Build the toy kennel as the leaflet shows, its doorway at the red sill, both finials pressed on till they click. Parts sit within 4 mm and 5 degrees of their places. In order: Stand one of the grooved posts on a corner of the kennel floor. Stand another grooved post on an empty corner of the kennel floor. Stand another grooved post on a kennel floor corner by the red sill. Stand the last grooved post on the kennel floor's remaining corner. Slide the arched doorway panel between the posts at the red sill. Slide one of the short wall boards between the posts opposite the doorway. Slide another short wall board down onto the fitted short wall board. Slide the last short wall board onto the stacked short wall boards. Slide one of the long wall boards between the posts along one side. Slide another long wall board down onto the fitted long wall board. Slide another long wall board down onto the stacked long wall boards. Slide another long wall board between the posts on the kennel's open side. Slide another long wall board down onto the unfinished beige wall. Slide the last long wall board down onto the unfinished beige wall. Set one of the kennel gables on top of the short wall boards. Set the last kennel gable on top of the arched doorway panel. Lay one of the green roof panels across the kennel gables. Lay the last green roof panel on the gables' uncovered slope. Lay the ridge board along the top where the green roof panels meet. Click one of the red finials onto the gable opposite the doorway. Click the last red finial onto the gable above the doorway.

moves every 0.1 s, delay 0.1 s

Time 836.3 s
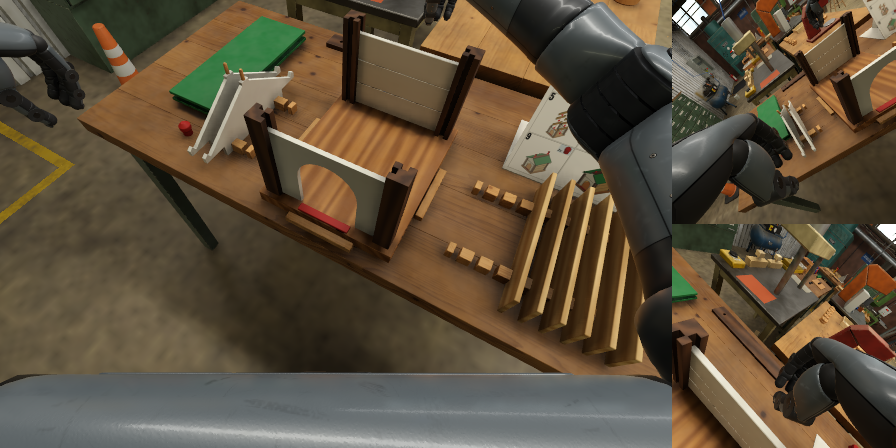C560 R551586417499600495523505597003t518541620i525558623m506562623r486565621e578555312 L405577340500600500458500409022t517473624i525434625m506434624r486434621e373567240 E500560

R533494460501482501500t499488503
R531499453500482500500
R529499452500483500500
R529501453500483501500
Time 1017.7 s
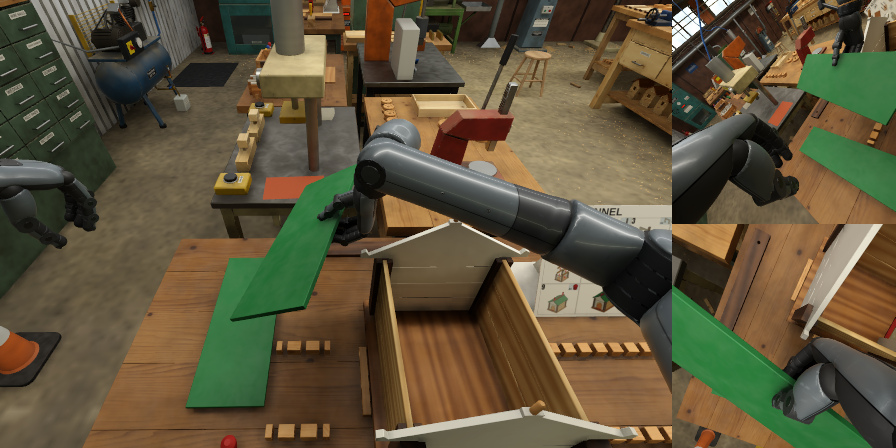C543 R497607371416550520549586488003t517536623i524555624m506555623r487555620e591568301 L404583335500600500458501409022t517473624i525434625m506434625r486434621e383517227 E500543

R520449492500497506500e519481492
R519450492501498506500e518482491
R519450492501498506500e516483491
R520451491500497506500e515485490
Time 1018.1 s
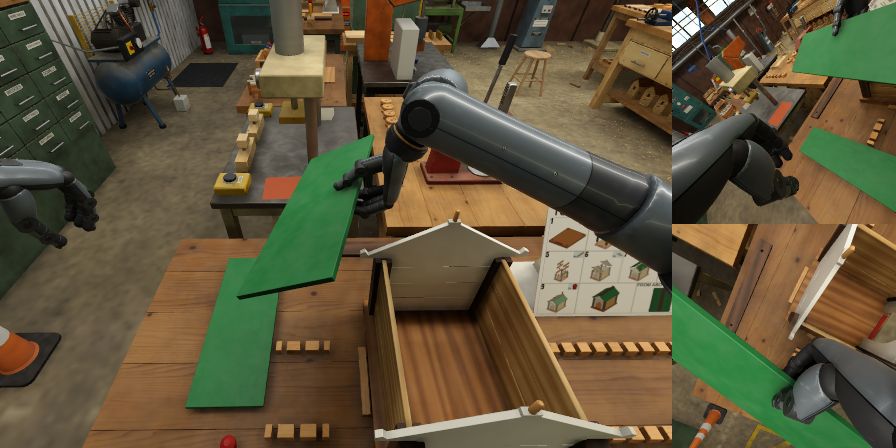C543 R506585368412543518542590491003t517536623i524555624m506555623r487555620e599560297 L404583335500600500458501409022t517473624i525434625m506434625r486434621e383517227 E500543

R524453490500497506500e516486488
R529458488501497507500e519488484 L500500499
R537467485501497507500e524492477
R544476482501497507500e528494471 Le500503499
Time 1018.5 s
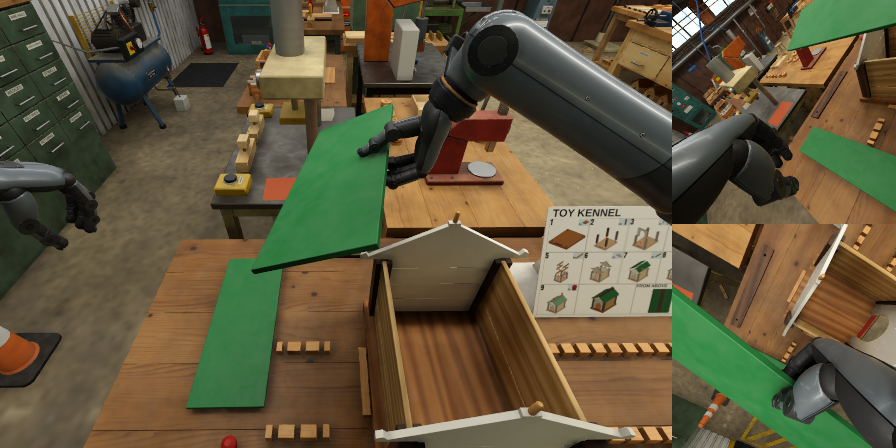C543 R517567363407535514534594493003t517536623i524555624m506555623r487555620e607556290 L404584335500600500458500409022t517473624i525434625m506434625r486434621e383517227 E500543

R549487481501497507500 L501499499
R550495480500497506500m500491496r500497499
R550499479500497506500
R550501479500497506500
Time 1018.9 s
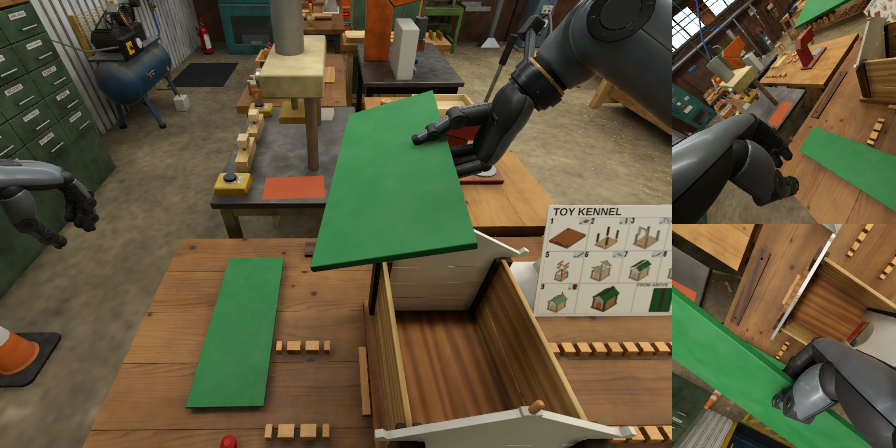C543 R537561355404527511526596495003t517536623i524555624m506555623r487555620e619553273 L404582335500600500458501409022t517473624i525434625m506434625r486434621e383518227 E500543

R550501480501497506500
R550501480501497506500 L499500499
R551503480500498506500
R551505480500498506500e506477462
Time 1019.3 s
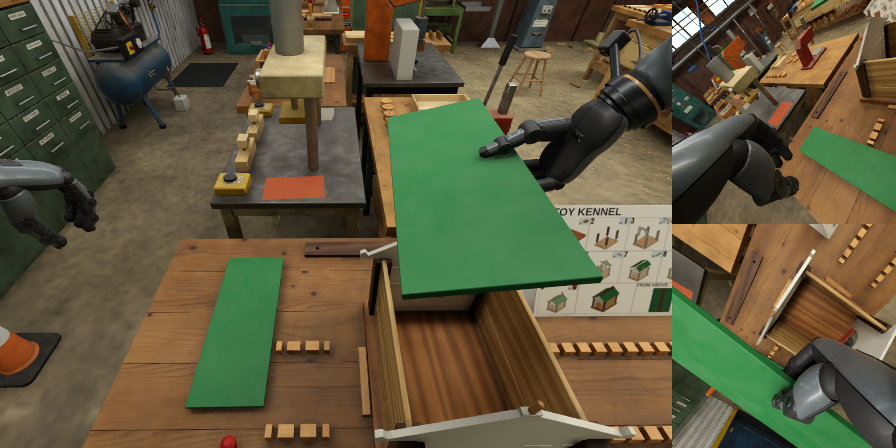C543 R559561346402519508519598497003t517536623i524555624m506555623r487555620e625548255 L404583335500600500458501409022t517473624i525434625m506434625r486434621e383518226 E500543

R549512480500497506500e502475467
R546519481501497506500
R542527483501497506500e500492482
R539532485500497506500e505522488
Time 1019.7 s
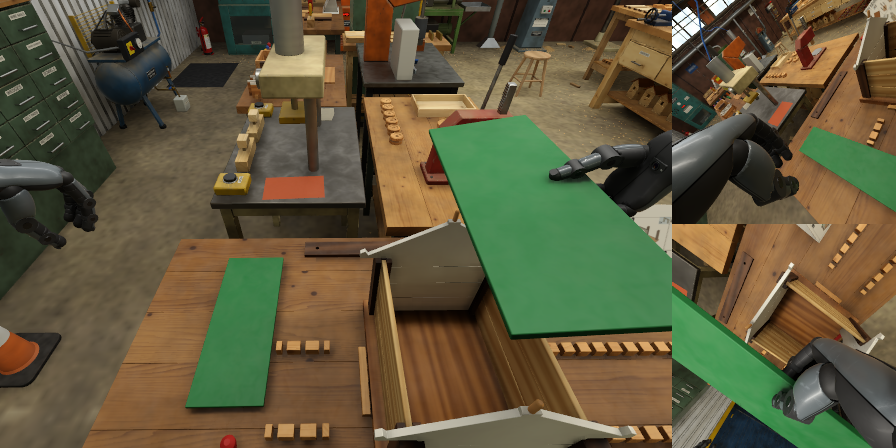C543 R579567338401511505511599499003t517536623i524555624m506555623r487555620e626539244 L404582335500600500458501409022t517473624i525434625m506434625r486434621e383518227 E500543

R538537485500497506500e508544491
R536539486501498506500e506541493
R531540487500499505500 L502500500
R523536489500499504500
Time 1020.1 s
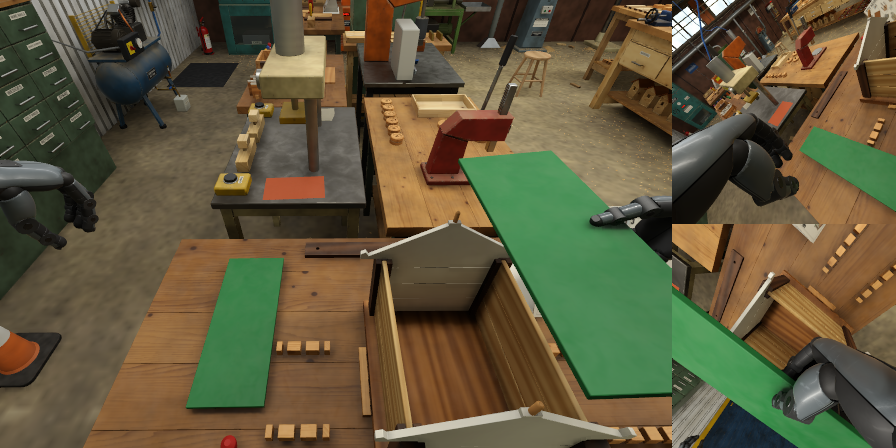C543 R595583332400503501503600500003t517536623i524555624m506555623r487555620e628554240 L404583335500600500458500409022t517473624i525434625m506434625r486434621e382518226 E500543

R512529494
R503522498500499501500
R500512500
R499504500 L499500499
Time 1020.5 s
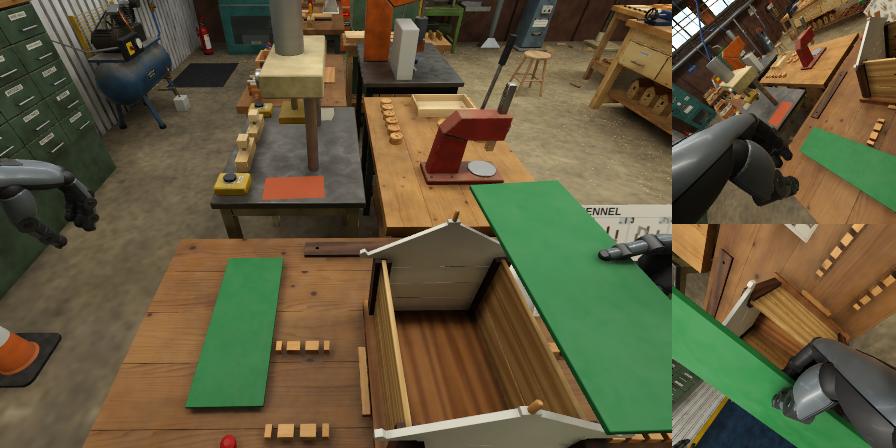C543 R600595329400500500500600500003t517536623i524555624m506555623r487555620e628560240 L404582335500600500458501409022t517473624i525434625m506434625r486434621e383518227 E500543

L499500499
hold
R500499499 L500500500
R500499499 L500500500
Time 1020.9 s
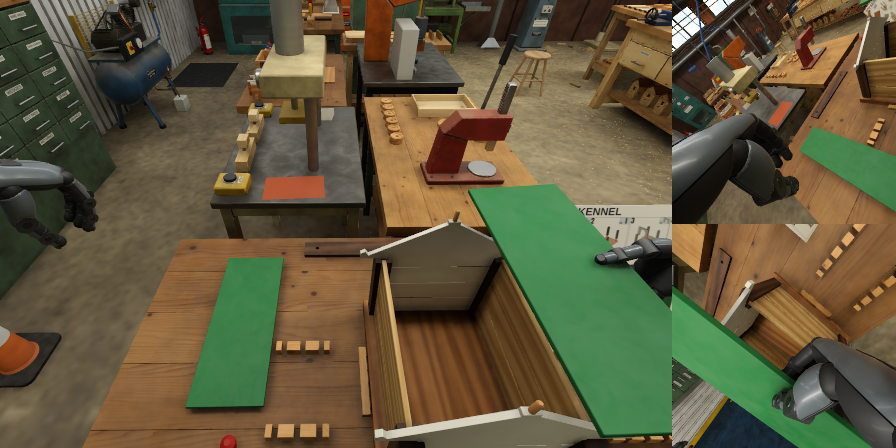C543 R600595329400500500500600500003t517536623i524555624m506555623r487555620e628560240 L404582335500600500458501409022t517473624i525434625m506434625r486434621e382518227 E500543

R499504499
R498512500501500501500
R497519499501501501500
R496521499501501500500
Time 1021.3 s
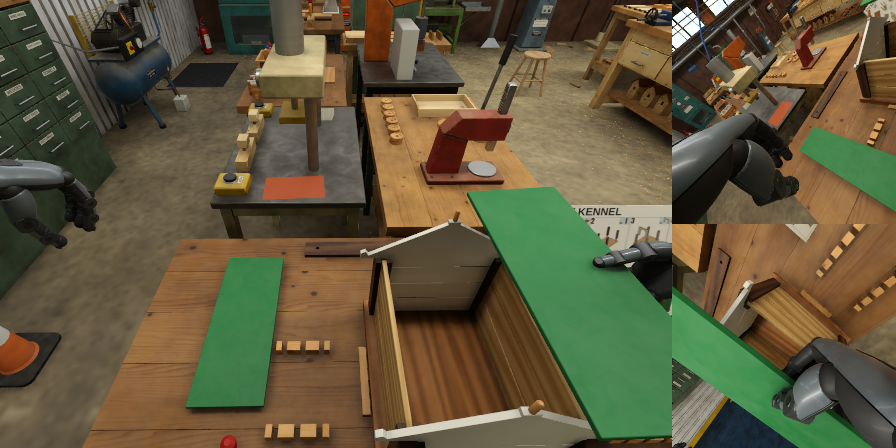C543 R599599329400500500500600501003t517536623i524555624m506555623r487555620e628562240 L404583335500600500458501409022t517473624i525434625m506434625r486434621e383518227 E500543

R496521499501501500500
R495518499
R495516500501500502500
R497516500501500503500
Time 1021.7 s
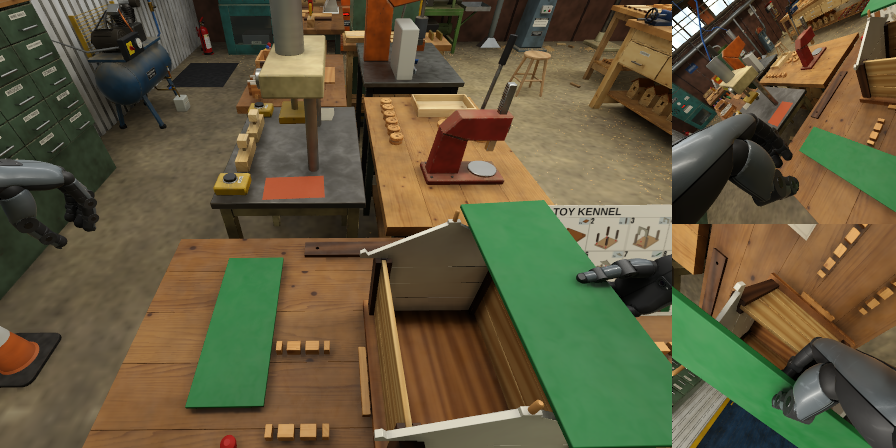C543 R597608329400500501500600502003t517536623i524555624m506555623r487555620e627566240 L404583335500600500458501409022t517473624i525434625m506434625r486434621e383518227 E500543

R498517500500500505500
R498518500500500506500
R498515500500500505500 L499500499
R498507500 L499500499
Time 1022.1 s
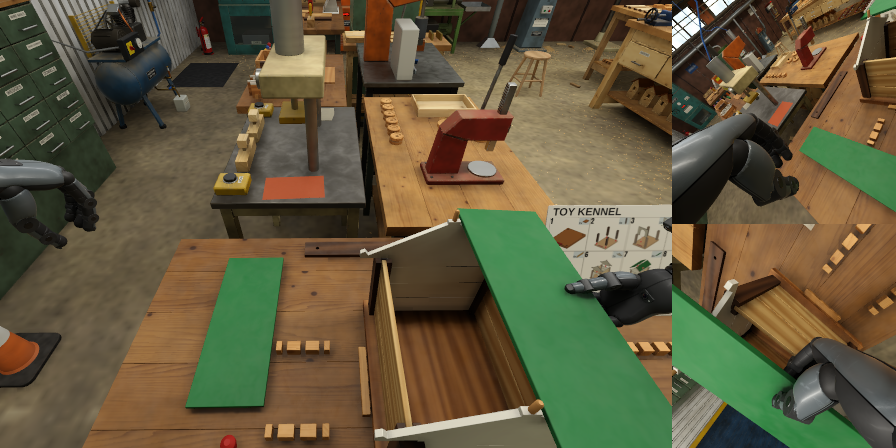C543 R596616329400493500493600503003t517536623i524555624m506556624r487556620e625573241 L404583335500600500458501409022t517473624i525434625m506434625r486434621e382518227 E500543

hold
R499499499
hold
R499501499
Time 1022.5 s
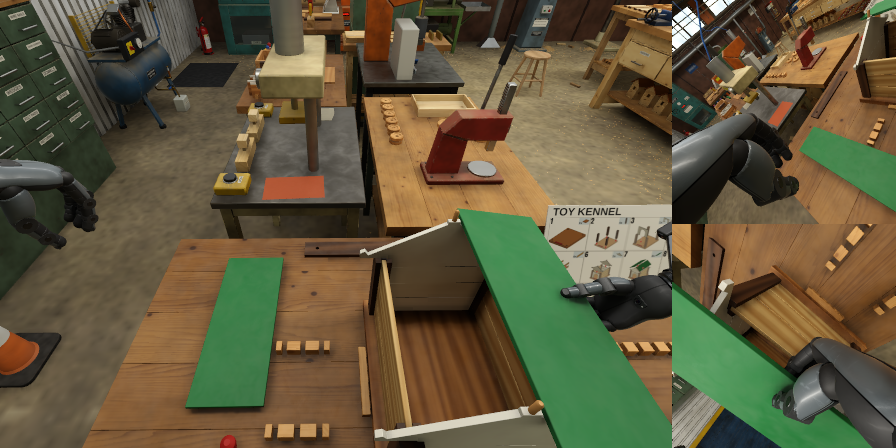C543 R596617329400492500492600503003t517536623i524555624m506556624r487556620e626574241 L404583335500600501458501409022t517473624i525434625m506434625r486434621e383517227 E500543

R499505500499501502500
R498510500499501504500
R496513500500500505500
R496514499500500504500
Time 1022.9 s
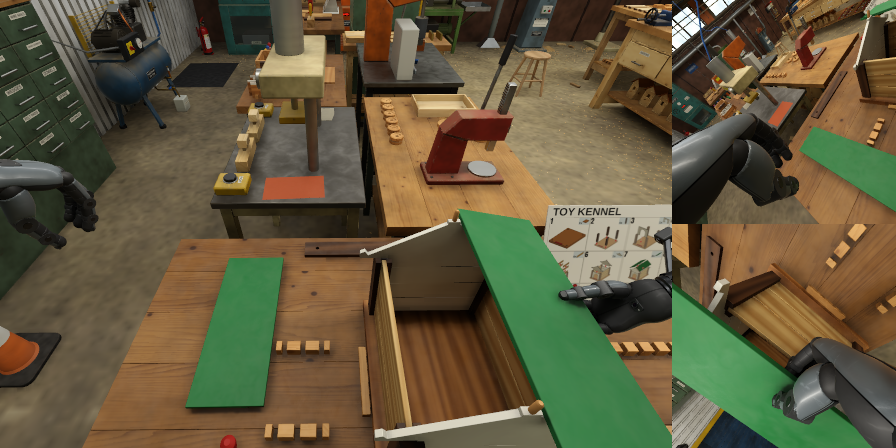C543 R596620329401488501488599502003t517537623i524555624m506556624r487556620e624577242 L404583335500600500458501409022t517473624i525434625m506434625r486434621e383518227 E500543

R496512499500500503500
R496510500500500503500t507540476
R496510500500500503500 L500500500
R496510500499500502500 L500500500
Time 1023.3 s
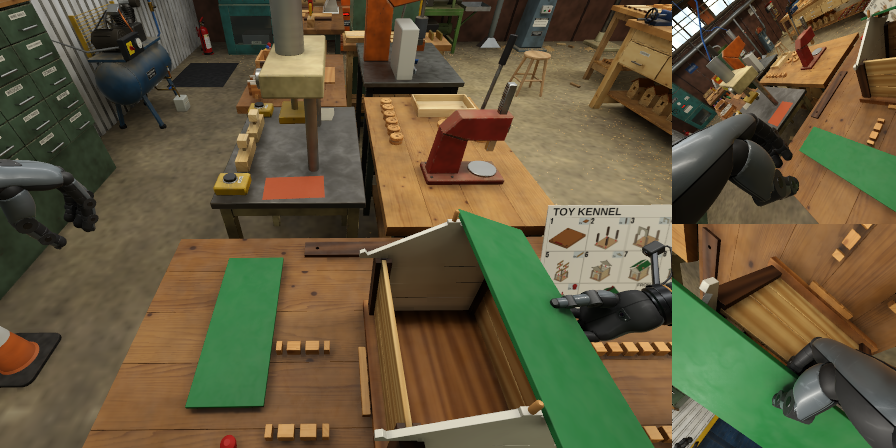C543 R594625329402482501482598503003t517538623i524556625m506557624r487557621e623582243 L404582335500600501458501409022t517473624i525434625m506434625r486434621e383518227 E500543

R498509499499500502500
R499506499
Rt507538478i498474487r500493497
hold
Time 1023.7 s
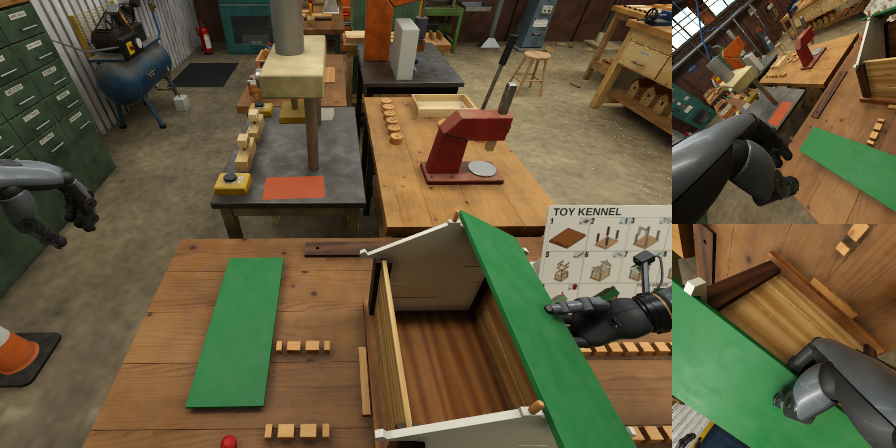C543 R593628329402479501479598502003t517538622i524557625m506557625r486558621e622584244 L404583335500600500458501409022t517473624i525434625m506434625r486434621e383518227 E500543

R499500500
hold
Rt500502498i500499500m500499500r500499500
Rt497480499i500499500m500499500r500499500
Rt497480499i500499500m500500499r500499500 L499500500
Rt497483499
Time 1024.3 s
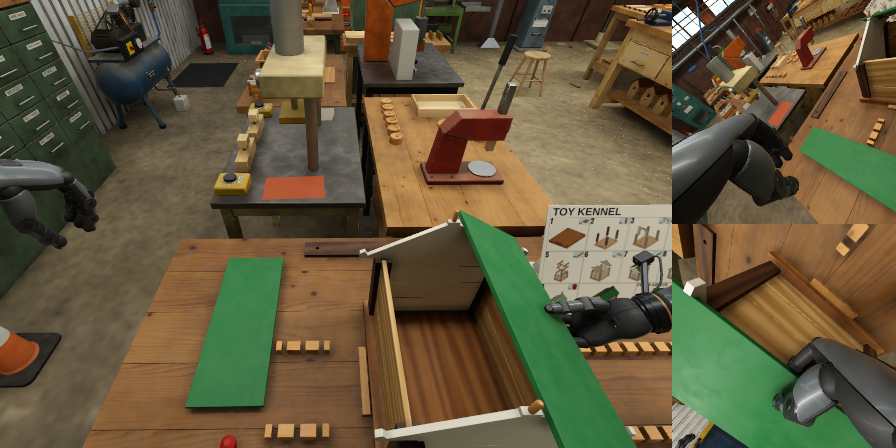C543 R593628329402480501480598502012t516529622i524557625m506557625r486558621e622584244 L404583335500600500458501409022t517473624i525434625m506434625r486434621e383518227 E500543

R499499500501500500500t499493500m500501500
Rt500502502
Rt501506502
Rt501506501
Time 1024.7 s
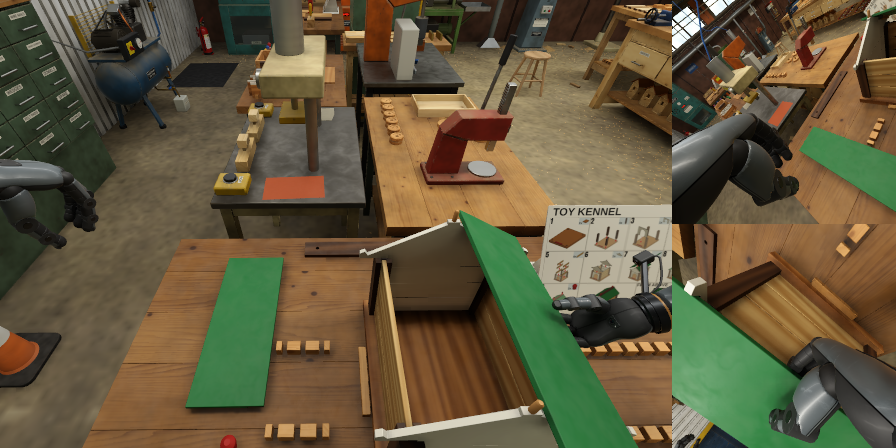C543 R593628329402480501480598503021t514519623i524557625m506557624r486557621e622584244 L404583335500600501458501409022t517473624i525434625m506434625r486434621e383518227 E500543

hold
hold
R505503500
R510506500
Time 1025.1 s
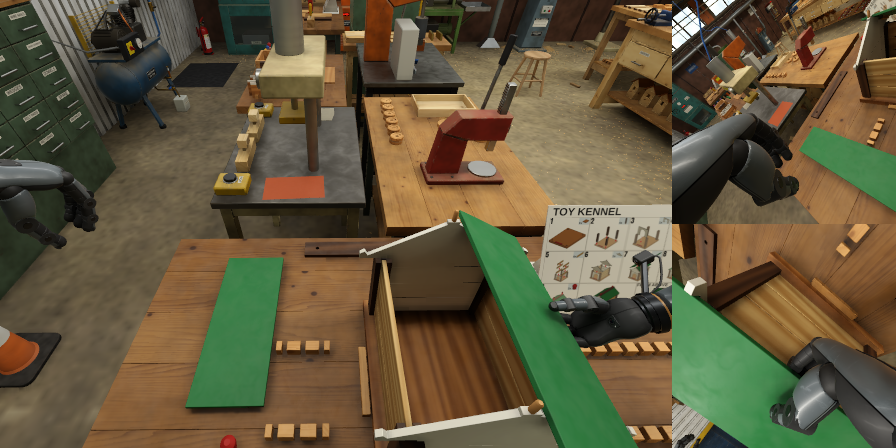C543 R593628329402480501480598503017t515524623i524557625m506557624r486557621e622584244 L404583335500600501458501409022t517473624i525434625m506434625r486434621e383518227 E500543

R513508500
R515509499 L501500500
R517509500
R518510500
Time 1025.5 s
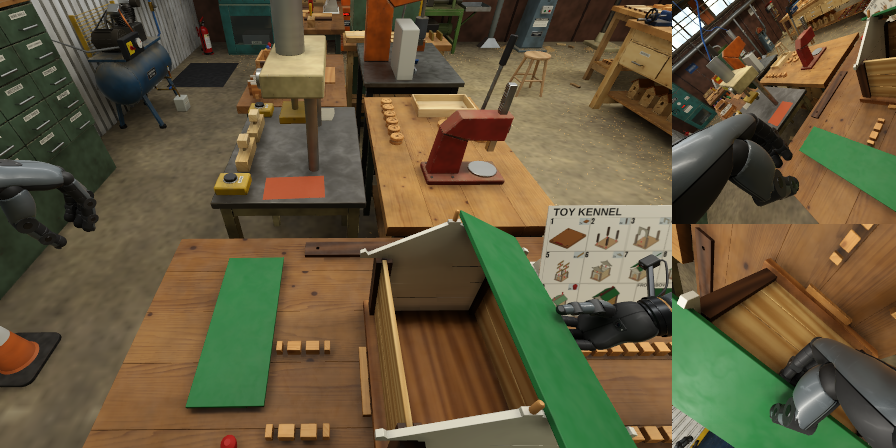C543 R599632329402480501480598502017t515524623i524557625m506558625r486558621e621586247 L404583335500600500458501409022t517473624i525434625m506434625r486434621e383518227 E500543

R517510500
R515509500
R509505500t500499500r500501500
R503501500t499498500
